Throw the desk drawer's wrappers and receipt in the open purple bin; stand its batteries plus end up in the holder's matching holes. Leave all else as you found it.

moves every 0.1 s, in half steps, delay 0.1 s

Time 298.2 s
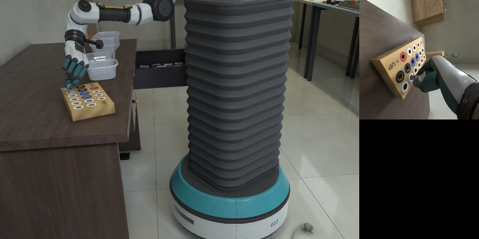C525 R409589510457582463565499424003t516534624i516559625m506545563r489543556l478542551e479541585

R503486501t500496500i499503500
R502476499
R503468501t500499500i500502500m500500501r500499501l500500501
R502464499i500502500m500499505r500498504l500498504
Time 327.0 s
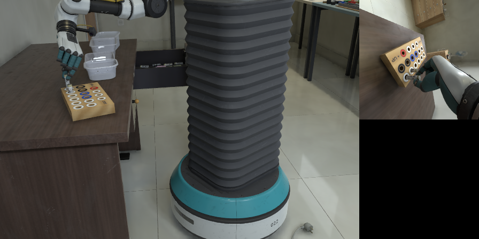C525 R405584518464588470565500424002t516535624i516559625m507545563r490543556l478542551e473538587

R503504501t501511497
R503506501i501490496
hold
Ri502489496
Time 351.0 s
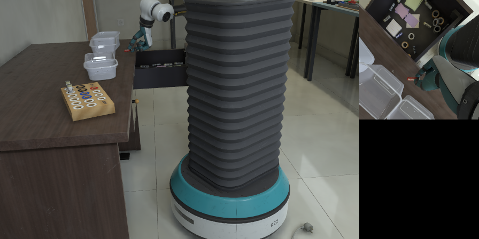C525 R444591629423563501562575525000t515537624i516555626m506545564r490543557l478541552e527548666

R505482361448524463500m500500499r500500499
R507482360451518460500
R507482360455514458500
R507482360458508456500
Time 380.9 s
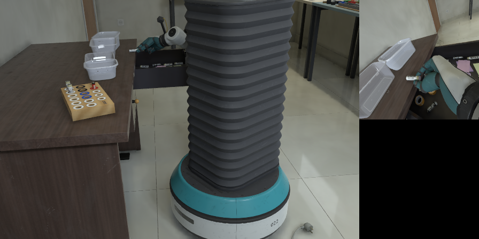C525 R445602673413546482480499598002t515534624i516558625m506544568r490540560l479541554e538527686

R499478498
R499456496498502504500m500500497r500501498l500501498
R495432482485508517500
R486416466469516536500m500500497r500501498l500501498
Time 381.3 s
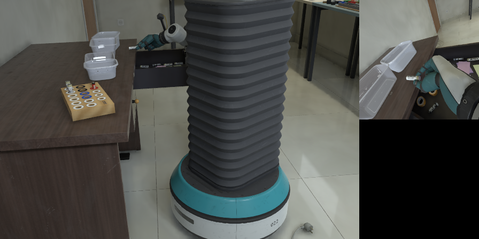C525 R445595672411542482481502598002t515534624i516558625m506545565r490541557l478542552e537523689

R471412450453518549500
R457414437444518553500
R439420428437512550500r499501500
R428426423434508545500
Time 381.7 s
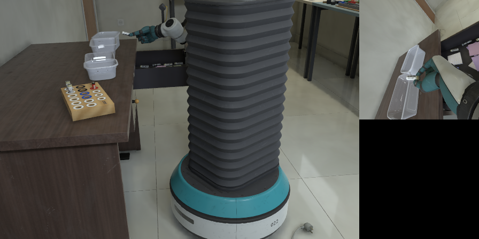C525 R435575659401501485486537592002t515534624i516558625m506545563r490542556l478542551e535528686

R420432421432502542500
R419436420430498536500
R415440418429492531500
R412442417426488526500
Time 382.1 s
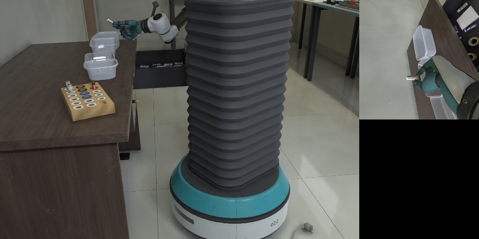C525 R421563646404474490474567570002t515534624i516558625m506545563r490542556l478542551e526537680

R411444418424486523500
R412444417423484518500
R417448421427482513500
R423450426431482508500
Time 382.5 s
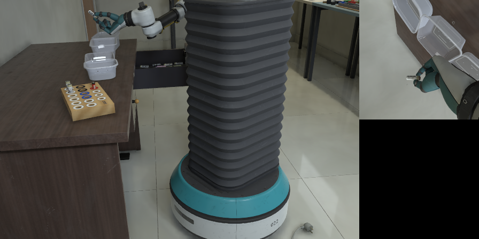C525 R402551629410457500458589520002t515534624i516558625m506545563r490543556l478542551e514543673

R436456437438482506500
R451464449452486504500
R473478470472490502500
R489490488488496501500
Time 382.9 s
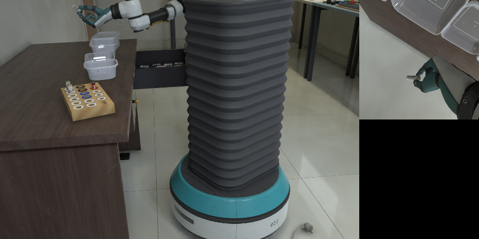C525 R394546621410456505455589491002t515534624i516558625m506545563r490543556l478542551e506546668

hold
R502498499
hold
hold
B501499505
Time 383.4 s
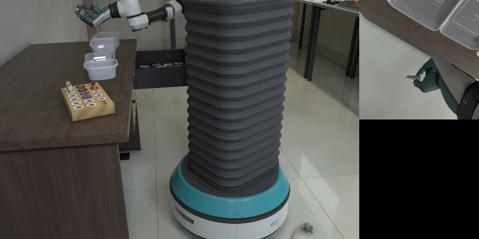C525 R394546621410456505455589491002t515534624i516558625m506545563r490543556l478542551e506545669

B505497519
B509494537
B513491549
B513491551
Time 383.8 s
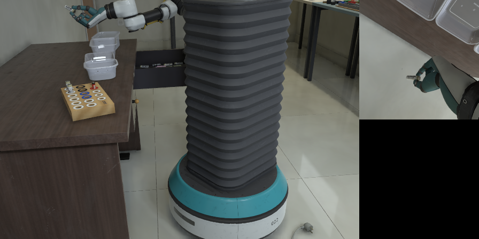C525 R386546603411456495457589486002t515534624i516558625m506545563r490543556l478542551e495545664

B511492543
B506496525
hold
hold
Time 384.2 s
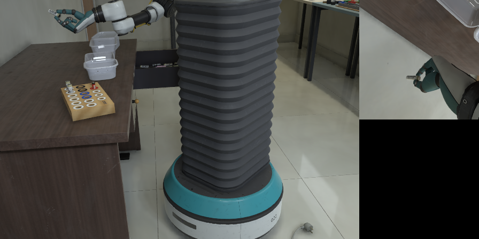C525 R382546592411456489458589483002t515534624i516558625m506545563r490543556l478542551e485546658

R507494501
hold
hold
hold
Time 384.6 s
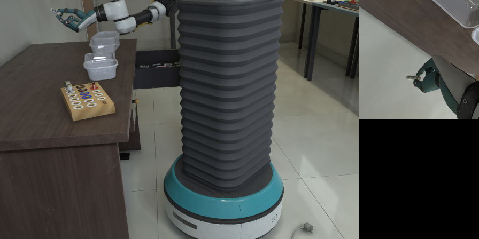C525 R383546593411456489458589483002t515534624i516558625m506545563r490543556l478542551e485545659

hold
hold
R502492499
R501478497
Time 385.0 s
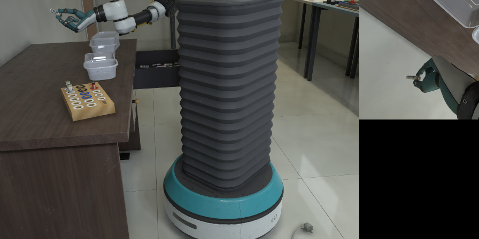C525 R383545593411456489458589483002t515534624i516558625m506545563r490543556l478542551e485545659

R501464493497500497500
R498472470475496483500
R493492446451492469500
R493514422434492455500
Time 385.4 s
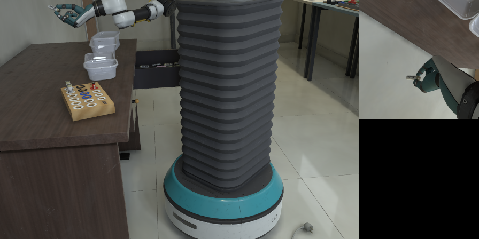C525 R382542589407464493467589468002t515534624i516558625m506545563r490543556l478542551e483546656

R494524408429492449500
R499530400430494446500
R503534395435494444500
R509536388441494441500
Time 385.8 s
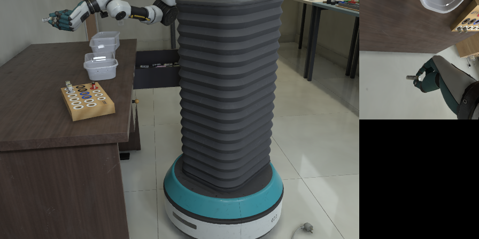C525 R381549570400497500498570429002t515534624i516558625m506545563r490543556l478542551e483554638

R516536383451492439500
R523536380459492437500
R529534379468488438500
R535532377477486438500
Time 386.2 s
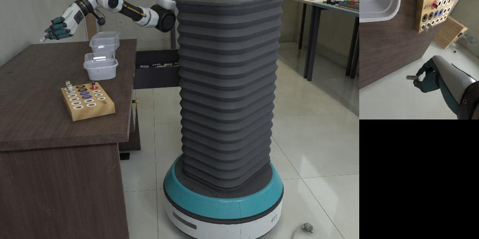C525 R385558547407536490525541413002t515534624i516558625m506545563r490543556l478542551e479556618

R542528378485482441500
R549526379491480445500
R556522381494478448500
R562520380498474451500
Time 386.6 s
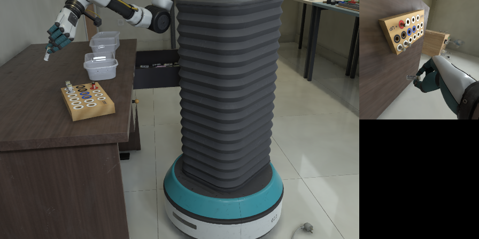C525 R394566523429566476548520415002t515534624i516558625m506545563r490543556l478542551e474553598

R566516383502472455500t503511497
R574516386504470461500
R577514389505472467500
R579518397505472472500
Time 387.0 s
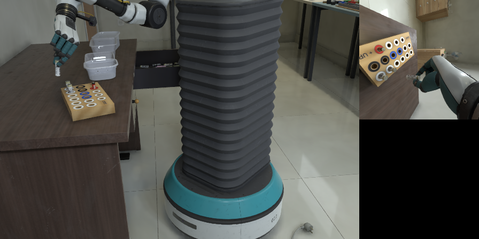C525 R410571497457584466568505427002t517534624i516558625m506545563r490543556l478542551e473545579

R572520411505474478500
R552534439504482485500
R529546467503490492500
R513546490501496497500t500511497
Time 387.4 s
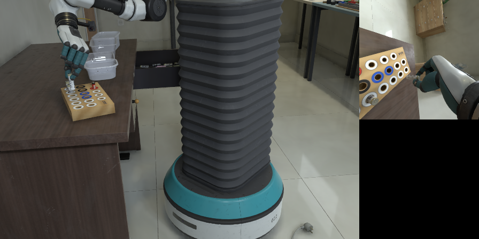C525 R419577486469588465576500435002t517534624i516558625m506545563r490543556l478542551e473538568

R505534498
R503518501
hold
hold
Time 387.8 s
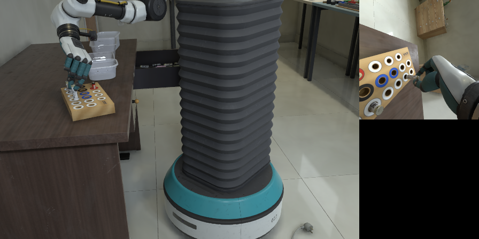C525 R420582486470588464577500436002t517534624i516558625m506545563r490543556l478542551e473538568

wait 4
R503496501
R503496503
hold
hold
hold
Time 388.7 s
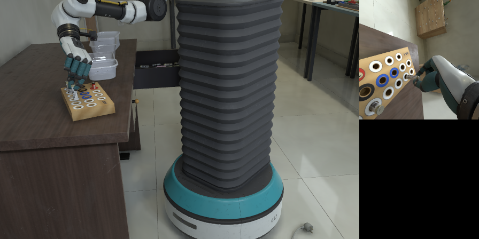C525 R420582487470588464577500436002t517534624i516558625m506545563r490543556l478542551e473539569

R503500497
R504504494
R505504496
R504502498
hold
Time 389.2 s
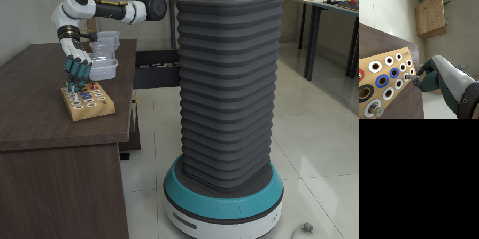C525 R420584486470588464577500436002t517534624i516558625m506545563r490543556l478542551e473538568

hold
Rt499511497
hold
hold
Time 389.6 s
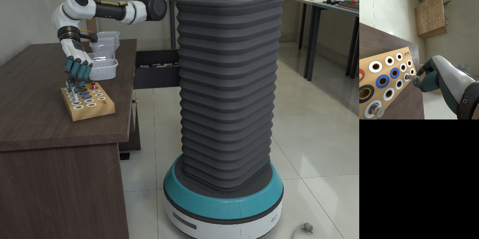C525 R420584486470588464577500436002t516534624i516558625m506545563r490543556l478542551e473538568

hold
R500498500
R500500500
R500504500t502508498i501493498
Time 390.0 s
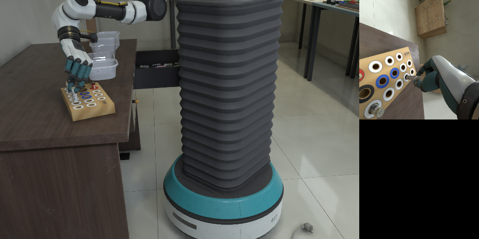C525 R420584486470588464577500436002t515534624i516558625m506545563r490543556l478542551e473538568

R503506501t501505498i500496499m500500501r500500501l500499501
R503506501m500500502r500500502l501499502
Rm500500503l501499502
Rt502505499i501494498r500500502
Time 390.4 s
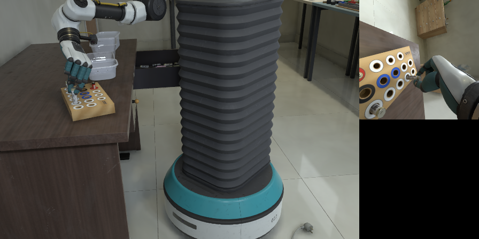C525 R420585486470588464577500436003t515534624i516559625m506544564r490542558l478541552e473538568

Rt502506499i501493498r500500501
Rt502507498i501492497m500500499r500500499
Rt502508497i502491497m500500498l500501499
Rt502509497i502490497r500501498
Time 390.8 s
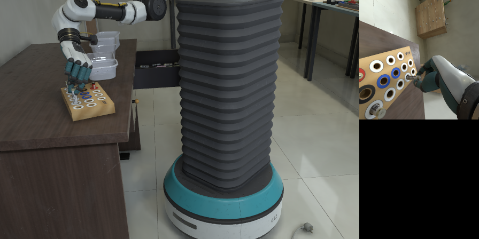C525 R420585486470588464577500436002t515534624i516559625m506544565r490542558l478541552e473538568

Rt502511497i502489497l500501499
R503496501m500501499
R503490501i501489496r500500499l500500499
R503486501
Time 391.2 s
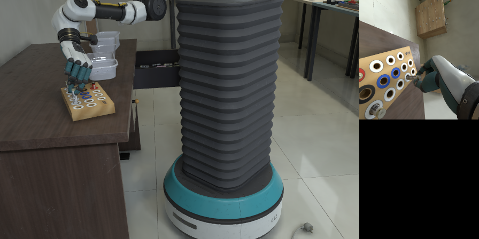C525 R420585486470588464577500436002t516535624i516559625m506545563r490543557l478542551e473538568

R502484499t501507498i501492497
Rt501504499i501496499m500499501l501500501
Rm500499502r500499502l501499502
R503494501m500499502
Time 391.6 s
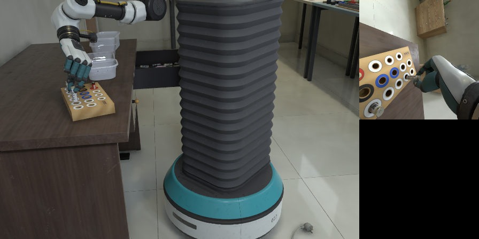C525 R420583486470588464577500436003t516534624i516559625m506545564r490543557l478541552e473538568

Rm500500502r500499502l501499502
R503496501
hold
hold
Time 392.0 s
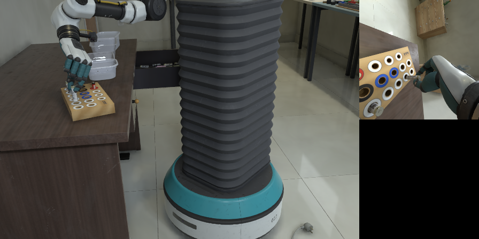C525 R420583486470588464577500436003t516534624i516559626m506545566r490542559l479540553e473538568

hold
R504498498
R505500498
R507500497
R505500498
hold
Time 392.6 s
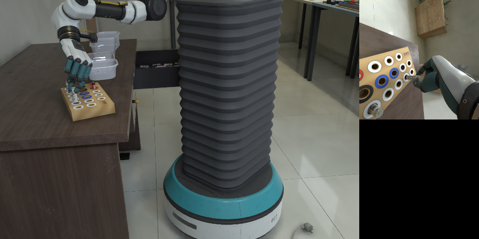C525 R420584485470588464577500436003t516534624i516559626m506545566r490542559l479540553e473538568

R503498501
hold
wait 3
R500498500
R501500502
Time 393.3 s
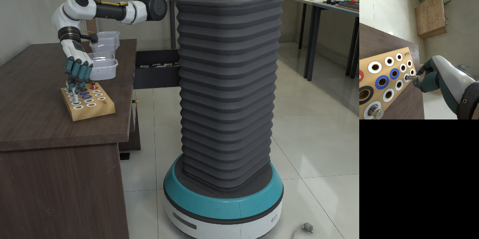C525 R420584485470588464577500436003t516534624i516559626m506545566r490542559l479540553e473538568

R501502502
R503504501
R502506499
hold
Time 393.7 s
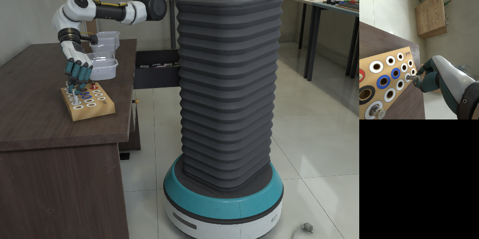C525 R420586485470588464577500436003t516534624i516559626m506545566r490542559l479540553e473538568

hold
hold
R503502501
R503508501
R503512501
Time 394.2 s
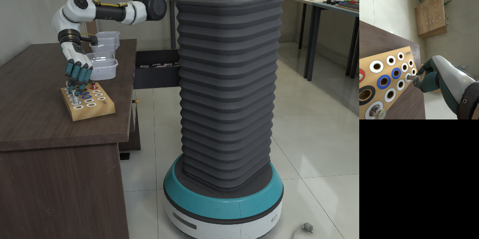C525 R420587485470588464577500436003t516534624i516559626m506545566r490542559l479540553e473538568

R501512502
R501508502
R503506501
hold
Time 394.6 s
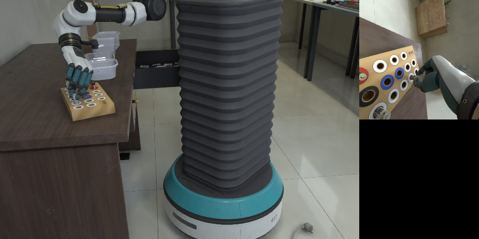C525 R420589486470588464577500436003t516534624i516559626m506545566r490542559l479540553e473538568

hold
hold
R502496499t500503499i500496499
R502494499t500501500i500499500
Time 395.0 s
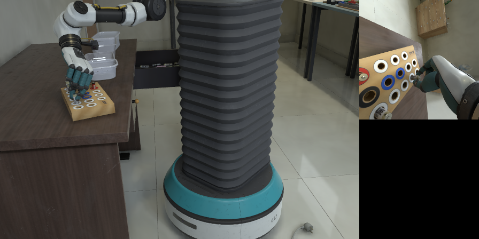C525 R420590486470588464577500436003t516534624i516559626m506545566r490542559l479540553e473538568

R502490499t500499500i500501500
R503484501t500497500i500503500
R503476501t500497500i500503500
R503468501
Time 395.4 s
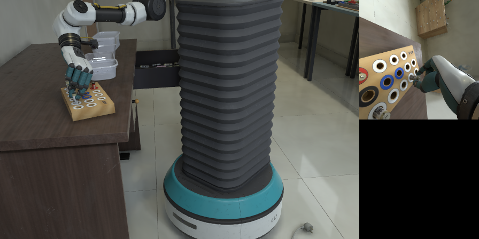C525 R420588485470588464577500436006t516532624i516561626m506545566r490542559l479540553e473538568

R503464501m500499503r500500502l500500502
R503466501i499501500m500499505r500498503l500499504
R502476499t499499500m500499505r500498504l500499504
Rm500500504r500498503l500499504
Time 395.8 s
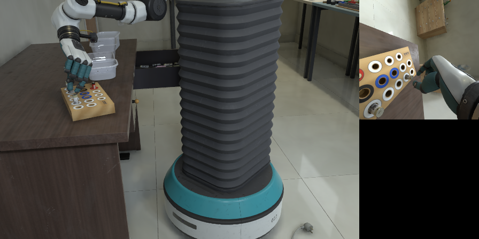C525 R420582486470588464577500436008t516530624i516564626m506543570r490540562l478540556e473538568

R502494499r500500502l500500502
Rm500500502r500500502
Rl501500501
R508496512501502493500t500489500i500511500m500500501r500501502
R515494533503504483500t500480500i500519500
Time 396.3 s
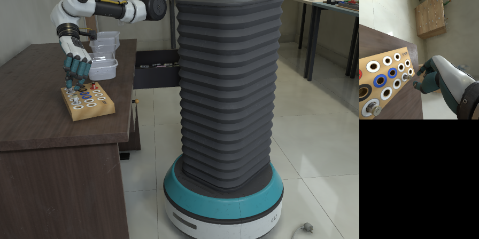C525 R420582486470588464577500436010t515529624i515564626m506543574r490539565l479539559e473538568

R524492564507508471500t500483500
R534488590511510462500i500509499
R544490612516512458500
R553494623521514458500
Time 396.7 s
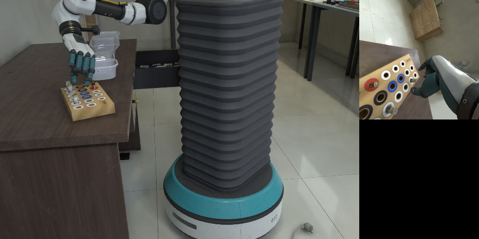C525 R426580502489595472571487430038t515511624i515583625m506543574r490540566l479539560e473545580

R559502627526514464500
R562508628530512469500
R564516627533512476500
R566522626536514484500
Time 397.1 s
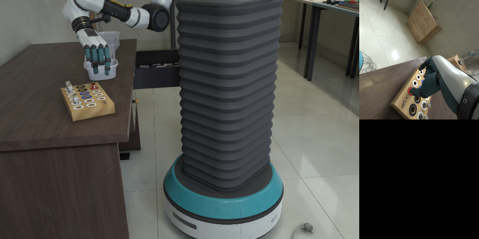C525 R438582527508599490561487422038t515510624i515583625m506543574r490540566l479539560e476554599

R566528626540514491500
R561532626541512499500
R554536629540510506500
R546538633540506515500
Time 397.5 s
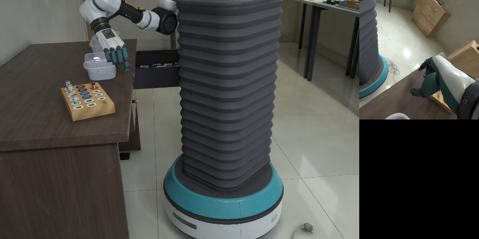C525 R449588550510599511554504416038t515510624i515583625m506543574r490540566l479539560e486559616

R537536635538502520500
R530536636535498524500
R525534638536492526500
R520532638536484526500
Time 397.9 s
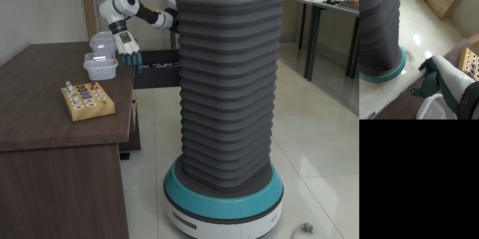C525 R455595577497594534551531420038t515510624i515583625m506543574r490540566l479539560e499559632

R518526637537478523500
R517524639539470520500
R516522642542462512500
R517518639544456504500
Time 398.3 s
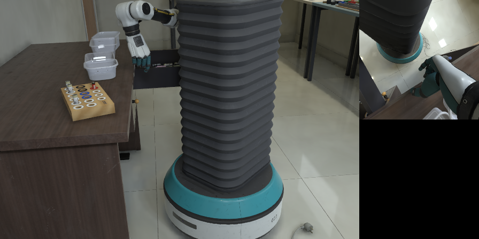C525 R458601609475579556558559443038t515510624i515583625m506543574r490540566l479539560e510555646

R516516638545450497500
R518514637546446490500
R517514635547442483500
R514514634548440476500
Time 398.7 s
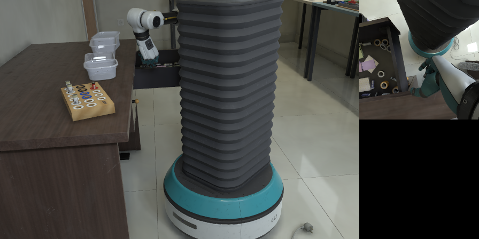C525 R460603633459564565571567479038t515510624i515583625m506543574r490540566l479539560e518549657

R510518629548438470500
R507522628546436466500
R502530626543434463500
R497536624538434463500
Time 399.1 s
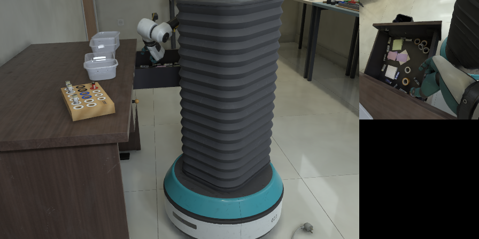C525 R461606658444554563581550530038t515510624i515583625m506543574r490540566l479539560e523542666

R487546622535432465500
R479552619528430465500
R470558614522428466500
R465560608518426466500
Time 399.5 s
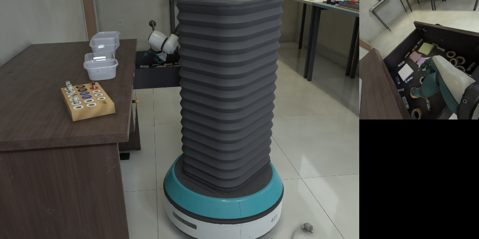C525 R458616682432557546566521572038t515510624i515583625m506543574r490540566l479539560e523535673

R464558600511426466500
R464554591509426465500
R468546580504434465500
R474536564502444466500
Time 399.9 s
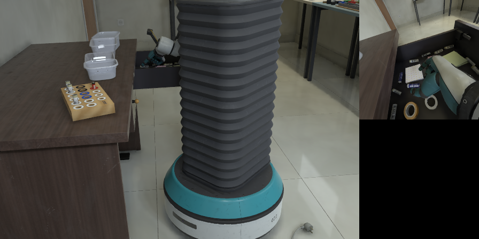C525 R451628700430570516526503597038t515510624i515583625m506543574r490540566l479539560e519530679

R482524548500458471500
R488514532499470478500
R493506519501482487500
hold
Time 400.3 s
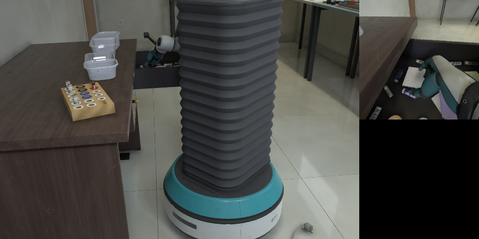C525 R448633708441581499499501600038t515510624i515583625m506543574r490540566l479539560e514527682

R500498500
hold
hold
hold
R499496498
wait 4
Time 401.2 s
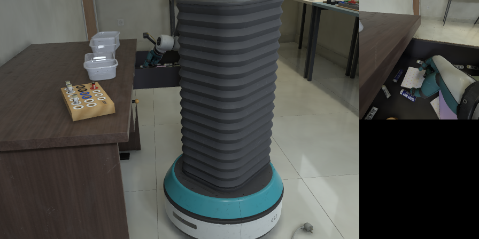C525 R447634709443582498498500600038t515510624i515583625m506543574r490540566l479539560e514527682

R498496495
hold
hold
hold
R472496497
